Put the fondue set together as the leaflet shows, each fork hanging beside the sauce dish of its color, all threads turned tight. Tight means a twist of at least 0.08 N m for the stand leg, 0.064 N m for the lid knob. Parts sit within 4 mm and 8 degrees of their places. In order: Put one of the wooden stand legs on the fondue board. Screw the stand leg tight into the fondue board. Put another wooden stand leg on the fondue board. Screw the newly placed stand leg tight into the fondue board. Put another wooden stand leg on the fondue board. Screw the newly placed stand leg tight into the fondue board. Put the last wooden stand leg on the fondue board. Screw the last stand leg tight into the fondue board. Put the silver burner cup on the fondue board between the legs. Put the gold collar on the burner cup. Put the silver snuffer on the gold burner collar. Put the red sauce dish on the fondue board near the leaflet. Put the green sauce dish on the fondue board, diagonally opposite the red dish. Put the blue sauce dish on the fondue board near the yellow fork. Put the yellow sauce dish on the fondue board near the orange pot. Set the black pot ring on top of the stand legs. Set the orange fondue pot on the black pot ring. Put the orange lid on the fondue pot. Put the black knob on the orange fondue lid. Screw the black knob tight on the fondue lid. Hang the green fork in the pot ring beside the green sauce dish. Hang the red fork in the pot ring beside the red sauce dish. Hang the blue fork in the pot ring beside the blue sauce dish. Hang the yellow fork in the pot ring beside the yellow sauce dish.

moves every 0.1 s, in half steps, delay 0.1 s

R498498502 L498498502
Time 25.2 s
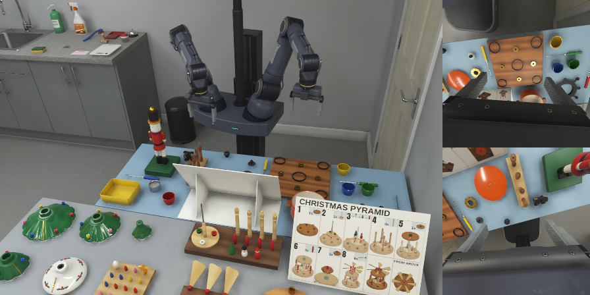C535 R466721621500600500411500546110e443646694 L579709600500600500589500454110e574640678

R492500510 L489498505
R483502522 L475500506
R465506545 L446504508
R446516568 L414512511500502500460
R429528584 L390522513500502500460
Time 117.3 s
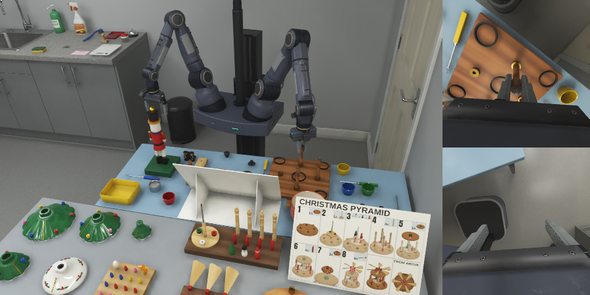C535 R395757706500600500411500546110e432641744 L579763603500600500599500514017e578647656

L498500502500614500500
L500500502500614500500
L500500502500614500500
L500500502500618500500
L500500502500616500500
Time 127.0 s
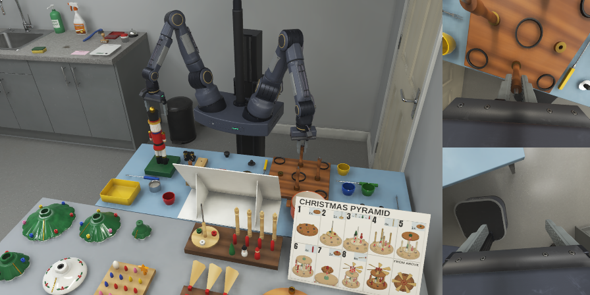C535 R395757706500600500411500546110e432641744 L579764603500600500400500501017e569645653

hold
L500500502500546500500
L500500502500594500500
L500500502500610500500
L500500502500612500500
L500500502500612500500
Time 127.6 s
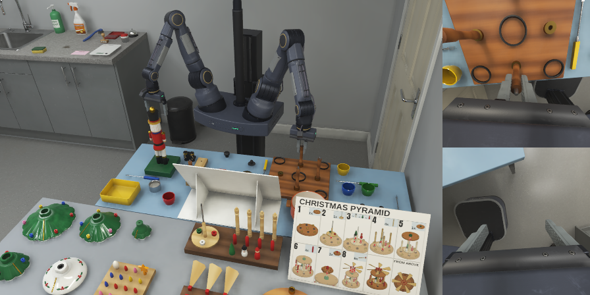C535 R395757706500600500411500546110e432641744 L579764603500600500415500553017e571646654

L500500502500612500500
L500500502500614500500
L500500502500610500500
L500500502500612500500
L500500502500612500500e517504504
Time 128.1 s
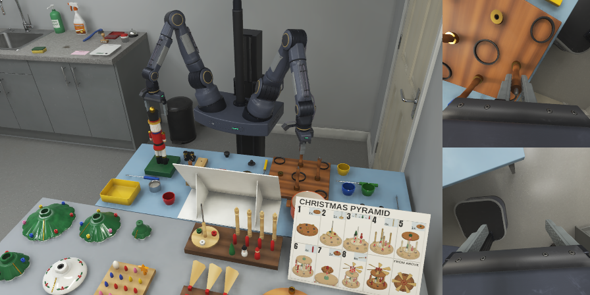C535 R395757706500600500411500546110e432641744 L579764603500600500504500600017e574646655

L500500502500612500500
L500500502500612500500
L500500502500610500500
L500500502500614500500
L500500502500612500500
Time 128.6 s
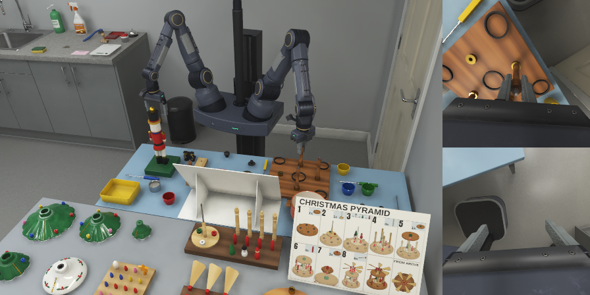C535 R395757706500600500411500546110e432641744 L579764603500600500589500546017e577647656

L500500502500612500500
L500500502500614500500
L500500502500612500500
L500500502500608500500
L500500502500612500500
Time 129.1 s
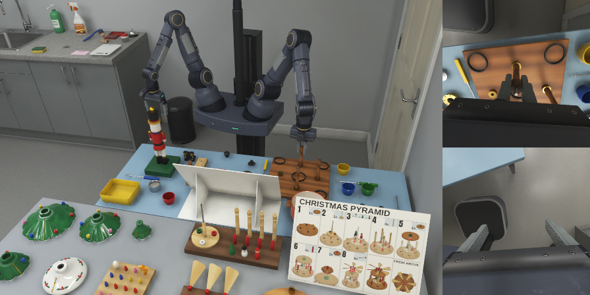C535 R395757706500600500411500546110e432641744 L579764603500600500584500445017e579647656

L500500502500610500500
L500500502500614500500
L498500502500612500500
L498500502500608500500
L500500502500592500500
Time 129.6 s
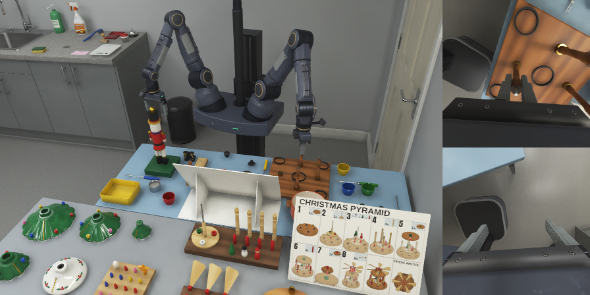C535 R395757706500600500411500546110e432641744 L579764603500600500493500400017e581648657

L500500502500574500500
L500500502500562500500
L500500502500556500500
L500500502500548500500
L498498502500540500500
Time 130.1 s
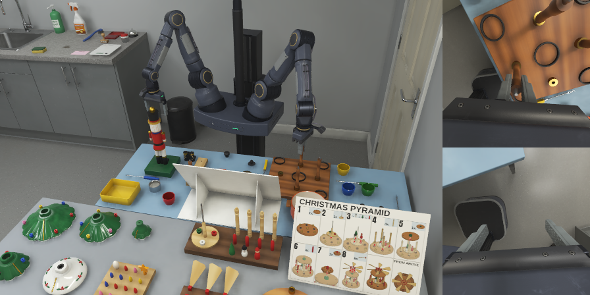C535 R395757706500600500411500546110e432641744 L579764603500600500430500428017e583648657

L500498502500536500500
L500498502500534500500e509504504
L500498502500530500500
L500498502500526500500
L498498502500524500500
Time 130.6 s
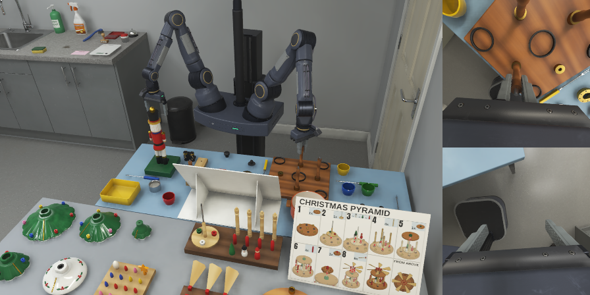C535 R395757706500600500411500546110e432641744 L579764603500600500412500453017e584649658

L498498502500524500500
L500498502500522500500
L500498502500522500500
L500498502500522500500
L500498502500520500500
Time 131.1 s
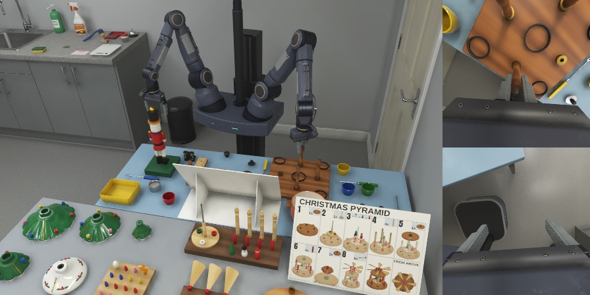C535 R395757706500600500411500546110e432641744 L579764603500600500403500475017e585649658

L500498502500518500500
L500498502500514500500
hold
hold
L500498500500502500516
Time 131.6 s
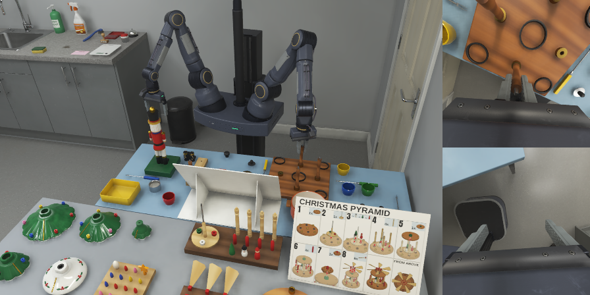C535 R395757706500600500411500546110e432641744 L579764603500600500401500488017e585649658

hold
hold
L500500502
L500498502498498500500
L500486502498488500500
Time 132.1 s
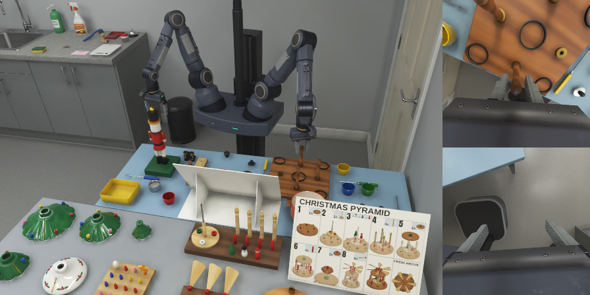C535 R395757706500600500411500546110e432641744 L579764603500600500401500489033e585649658

L500470502500474500500
L500450502500454500500
L498434502500440500500
L492436502500448500500
L480448501500460500500
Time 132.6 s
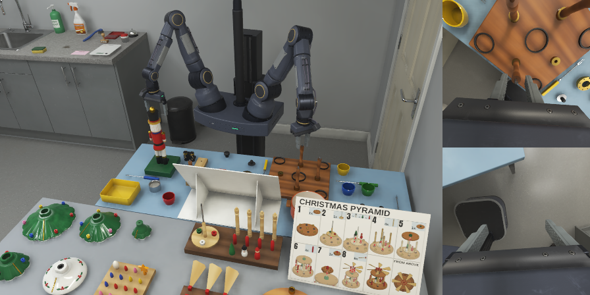C535 R395757706500600500411500546110e432641744 L579754603500600500409500458033e580645664

L448460495500466500500
L414466491500462500503
L387476491500456502500
L375486489500452502500
L370492488500450500500
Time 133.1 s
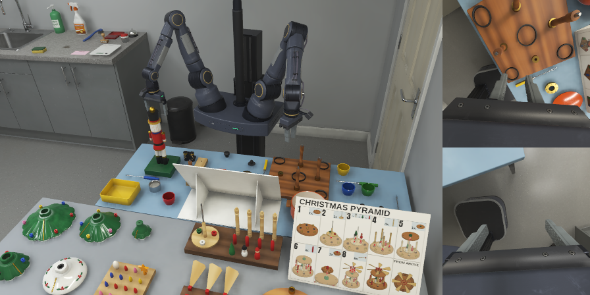C535 R395757706500600500411500546110e432641744 L561743602500600499432499427036e577643667

L365496485500448500500
L370500488500448502500
L366500487500448502500
L368502487500448500500
L366504487500448500500e444534416
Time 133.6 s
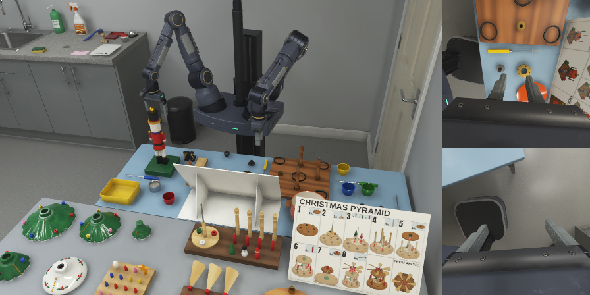C535 R395757706500600500411500546110e432641744 L525742598500600500473500404036e574649649

L370504488498448502500e434532427
L368504489498448502500
L366506489500448502500
L370506488500448500500
L368506487498448500500
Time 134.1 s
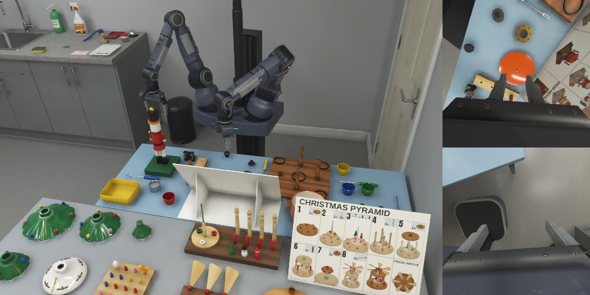C535 R395757706500600500411500546110e432641744 L489744595500600500521500402036e553658629

L370506486498450502500
L378506488498452502500
L393504489498458500500
L423500493498470500500
L452498496498480502500
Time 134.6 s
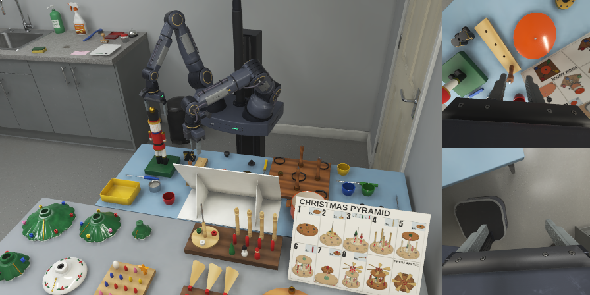C535 R395757706500600500411500546110e432641744 L457746592501600500559500419036e523669624

L481498496
L496498499500498502500
hold
hold
hold
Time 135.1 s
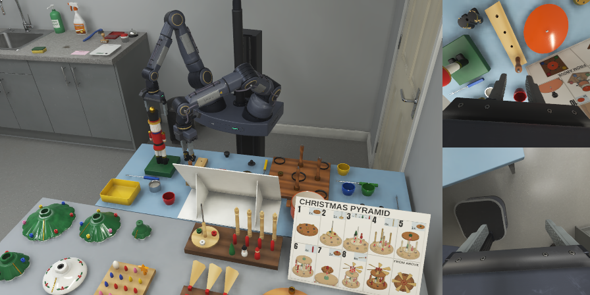C535 R395757706500600500411500546110e432641744 L447746591500600500569500427036e517672624

hold
L506500499
hold
hold
hold
L502512500
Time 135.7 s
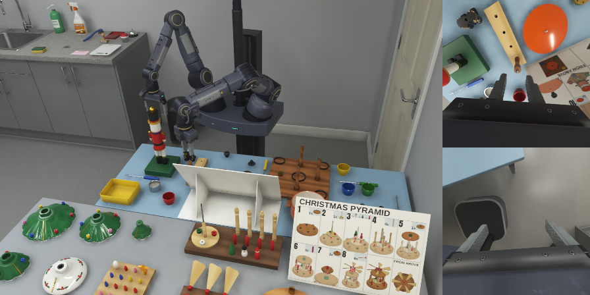C535 R395757706500600500411500546110e432641744 L448746590500600500569500427036e517672624

L503530497
L505554495e498526482
L503568497
L502568500
L502556502
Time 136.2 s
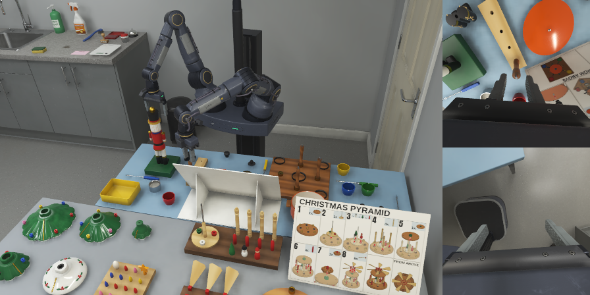C535 R395757706500600500411500546110e432641744 L448755590500600500569500427036e517676621

L502538502
L502526502500500500464
L502512502
hold
L502498500
